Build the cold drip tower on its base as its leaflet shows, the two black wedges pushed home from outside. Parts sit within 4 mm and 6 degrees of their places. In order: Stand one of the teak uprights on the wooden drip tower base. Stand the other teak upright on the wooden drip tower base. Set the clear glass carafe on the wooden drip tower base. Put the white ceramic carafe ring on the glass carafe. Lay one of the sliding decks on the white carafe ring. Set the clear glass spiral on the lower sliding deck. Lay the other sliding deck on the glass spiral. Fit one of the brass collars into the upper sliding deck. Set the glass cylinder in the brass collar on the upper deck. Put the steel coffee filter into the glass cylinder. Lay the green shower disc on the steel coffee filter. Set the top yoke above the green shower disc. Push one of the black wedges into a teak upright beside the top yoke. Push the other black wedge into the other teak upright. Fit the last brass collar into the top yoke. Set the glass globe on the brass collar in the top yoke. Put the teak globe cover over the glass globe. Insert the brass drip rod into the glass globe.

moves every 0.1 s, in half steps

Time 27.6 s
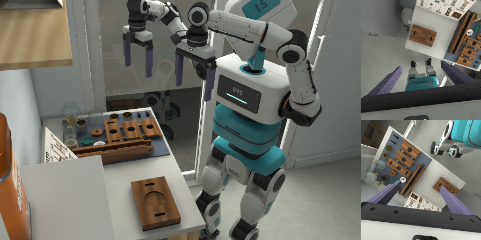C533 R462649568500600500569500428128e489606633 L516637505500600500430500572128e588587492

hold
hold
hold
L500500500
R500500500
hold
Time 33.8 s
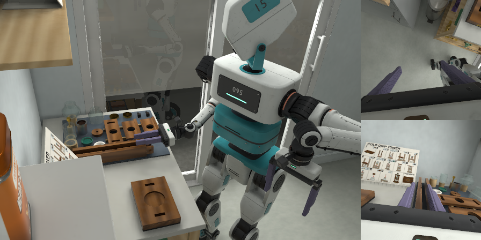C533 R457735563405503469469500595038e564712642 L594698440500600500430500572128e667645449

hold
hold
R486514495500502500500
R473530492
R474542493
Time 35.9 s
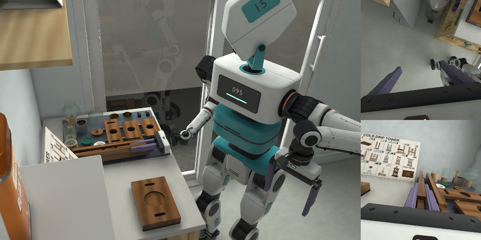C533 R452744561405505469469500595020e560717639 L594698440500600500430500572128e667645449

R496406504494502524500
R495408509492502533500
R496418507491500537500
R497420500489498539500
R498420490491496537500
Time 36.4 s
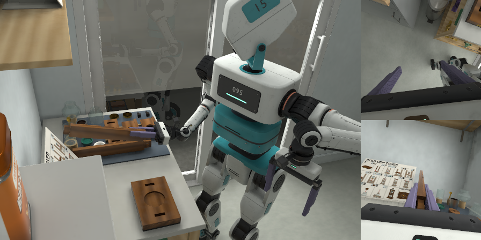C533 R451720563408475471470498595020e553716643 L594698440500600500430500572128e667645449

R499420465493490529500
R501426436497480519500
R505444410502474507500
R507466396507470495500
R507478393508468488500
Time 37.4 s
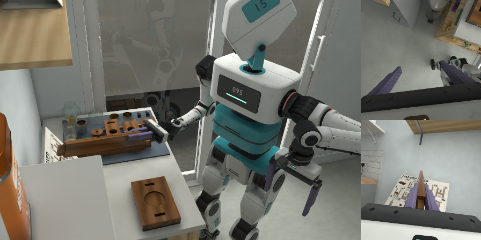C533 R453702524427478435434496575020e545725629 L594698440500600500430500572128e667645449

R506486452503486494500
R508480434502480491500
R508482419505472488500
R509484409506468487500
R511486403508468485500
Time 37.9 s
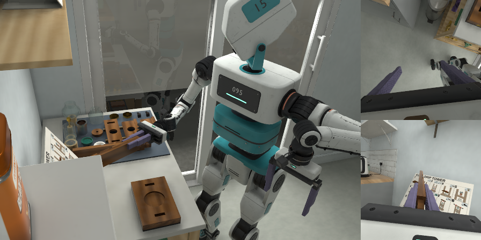C533 R455700505441491420420500560020e512720631 L594698440500600500430500572128e667645449

R511484400506468484500
R511482400506468484500
R516478401510470482500e397440435
R517476406512472481500
R522474415516478479500
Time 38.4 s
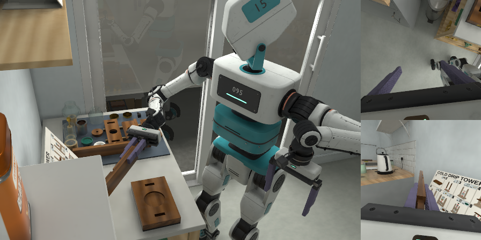C533 R459697478466511407407510535020e479702615 L594698440500600500430500572128e667645449

R526472429520484478500
R530470446523492480500
R530472463524498482500
R531474480526502483500
R529476491526504486500
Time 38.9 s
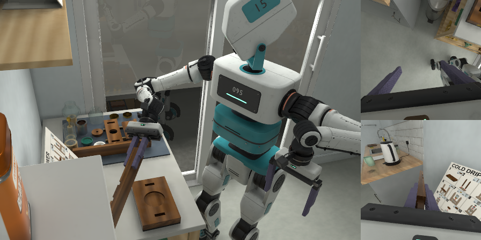C533 R465692466476539411407518533020e466683596 L594698440500600500430500572128e667645449

R528478498526506486500
R528480501529508486500
R527480503529510486500
R527480503528510487500
R527480503529508488500
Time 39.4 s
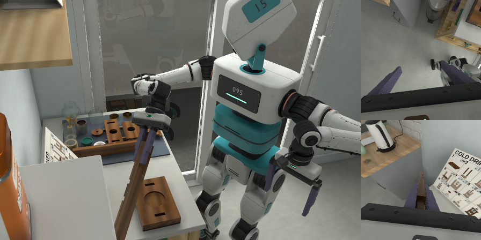C533 R473687466477567430413519546020e465670577 L594698440500600500430500572128e667645449

R529478504530508487500
R529478504530508487500
R527478506530510487500
R526480504528512487500
R524482503525512487500
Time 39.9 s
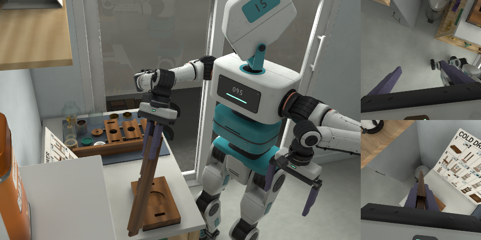C533 R481681468484590460421513560020e471655558 L594698440500600500430500572128e667645449

R521486503525514487500
R519486503522516487500e530452460
R517488502519518488500e528448469
R514490502516520491500e528454471
R510494501514520491500e527460476
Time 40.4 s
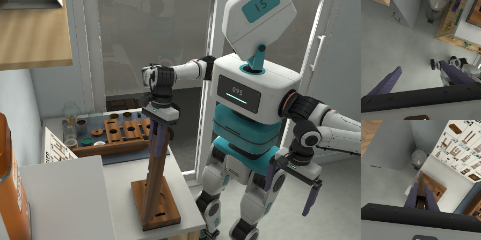C533 R486678469491598481432508573020e480643547 L594698440500600500430500572128e667645449

R508496500514522491500e527466479
R506498500511522491500e524470479
R504498498509522492500e523474483
R501502499508522494500
R500502497505522494500
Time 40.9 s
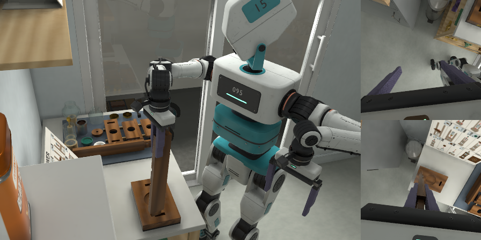C533 R488678468498600496451503587020e487636542 L594698440500600500430500572128e667645449

R500504497505522494500
R500504497507522493500
R500504497507518495500
R500502497504514498500
R499500499501510499500
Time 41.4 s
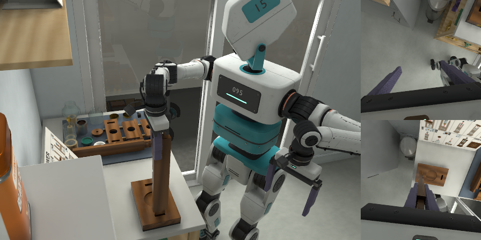C533 R488680467503600501468500595020e492636538 L594698440500600500430500572128e667645449

hold
hold
hold
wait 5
R501502501
R501508501
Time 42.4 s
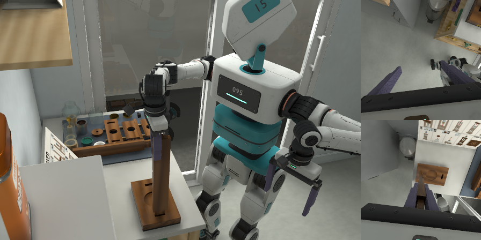C533 R488680468503600501469500595020e492636538 L594698440500600500430500572128e667645449

R500516503
R500520503
R501512501
hold
hold
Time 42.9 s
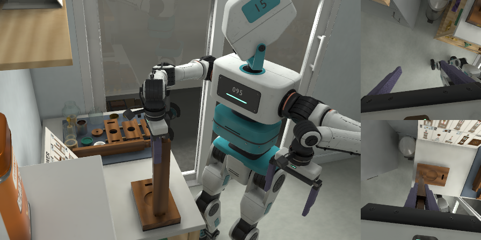C533 R488684468503600501469500595020e490639539 L594698440500600500430500572128e667645449

R500508500
R500516500
R500520500
R500516500e496504502
R500510500e497500503
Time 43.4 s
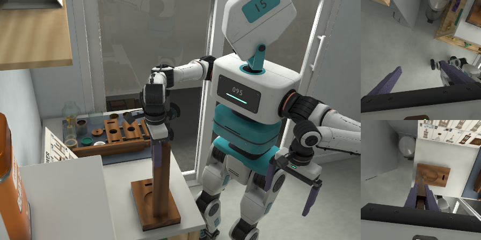C533 R488688468503600501469500595020e489641539 L594698440500600500430500572128e667645449

Re499498501
hold
R500502500
R500504500500500500518
hold
R500504500
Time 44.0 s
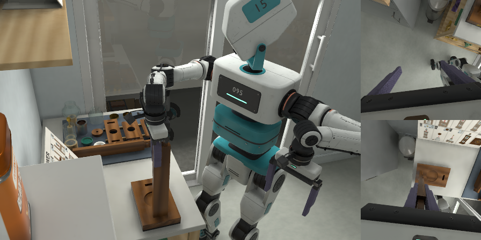C533 R488688468503600501469500595020e488641540 L594698440500600500430500572128e667645449

hold
hold
hold
hold
hold
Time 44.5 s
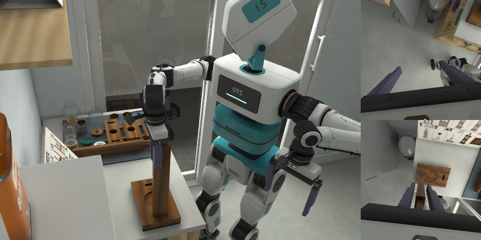C533 R488688468503600501469500595038e488641540 L594698440500600500430500572128e667645449

R519494506
R542488513
R559480521e488484513
R569480524e490470518
R575490527e490472520
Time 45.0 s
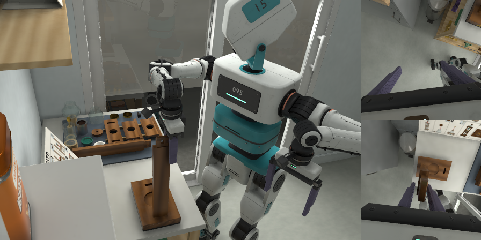C533 R502684472503600500469500595038e486638543 L594698440500600500430500572128e667645449

R570506533500500497500e485490516
R545518543496498496500
R514524553490498494500
R481526566483500492500
R456526573480500493500
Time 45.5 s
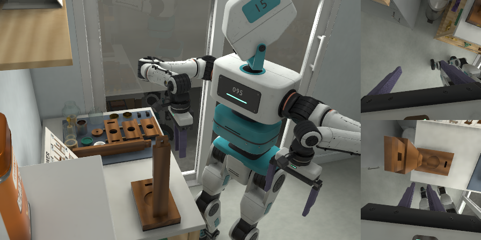C533 R508689485506600492469509595038e474641556 L594698440500600500430500572128e667645449

R442528574481500494500
R438528573484498499500e449532620
R435530573486500504500e465522614
R435532573489500506500e476534608
R432536573492500512500
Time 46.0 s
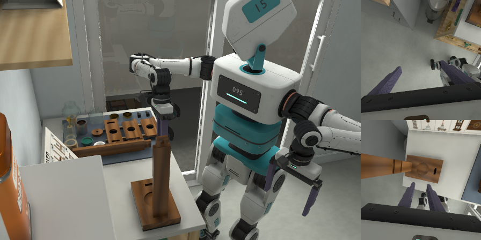C533 R489698507504597475468525591038e461650589 L594698440500600500430500572128e667645449

R430538572494502516500
R432538570497504519500
R432538570498504520500
R429540571500504524500
R427542569500504527500
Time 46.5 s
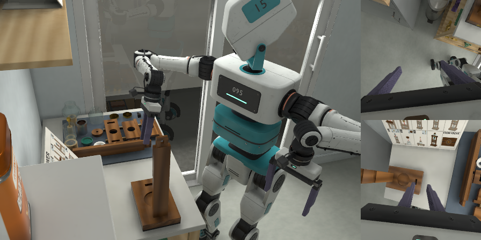C533 R470709527484595472466521592038e462656615 L594698440500600500430500572128e667645449

R429542568502504528500
R427542569502504528500
R426542568502506528500
R427540569502506528500
R427540569502504528500
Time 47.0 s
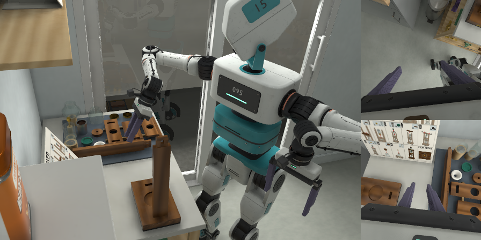C533 R450721546458587474466511593038e470658636 L594698440500600500430500572128e667645449

R427540569502506528500
R427538569500506530500
R430538566500504530500
R437544562501504525500
R448546553503504521500
